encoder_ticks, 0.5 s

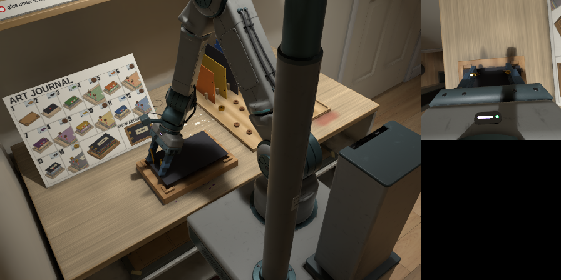R joints -1 32 10 132 64 27 39, 422 174 74, -1 50 -87, 100 0 -1, 66. Torso joints 555. Base. Camera -352 448 863, 64 -39 -66, -56 -83 -5
2042,2409,2166,3545,2780,2356,2489,66,555,0,0,2048

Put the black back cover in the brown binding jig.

2054,2443,2188,3543,2821,2326,2441,56,555,0,0,2048
